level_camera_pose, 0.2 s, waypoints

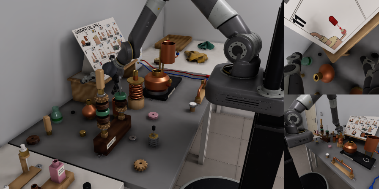R -223 565 1236, -60 77 22, 78 51 35, 152, tips 0 -93 176, 30 124 158, 0 90 178, -30 124 157. Base. Camera 1477, 0 44 90, 100 0 0
R444641559440577522578551535152t500500500i500500500m500500500r500500500 B500500500

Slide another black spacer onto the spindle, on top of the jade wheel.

R443645564435574520574554541152t500501500i500501499r500500501
